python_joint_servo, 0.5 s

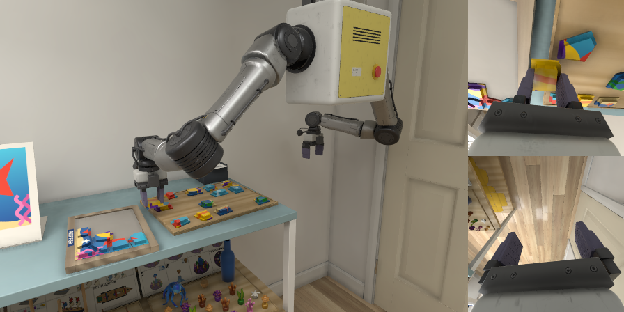R joints -8 38 -7 118 37 -100 22, 338 -355 940, 0 0 -100, 0 -100 0, 94. L joints -13 51 1 103 50 -86 -1, 339 494 926, 0 0 -100, -19 -98 0, 40. Torso joints 521. Base. Camera -565 892 1287, 75 -62 -23, -64 -77 -2
right.servo_j([-0.135, 0.658, -0.121, 2.055, 0.639, -1.754, 0.386])
right.gripper.move(0.094)
left.servo_j([-0.231, 0.896, 0.010, 1.800, 0.875, -1.495, -0.018])
left.gripper.move(0.040)
torso.move(0.521)
base.move(0.000, 0.000, 0.000)

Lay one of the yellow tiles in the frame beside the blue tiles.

right.servo_j([-0.134, 0.658, -0.122, 2.055, 0.638, -1.754, 0.386])
left.servo_j([-0.252, 1.013, 0.117, 1.454, 1.040, -1.360, -0.408])
left.gripper.move(0.036)
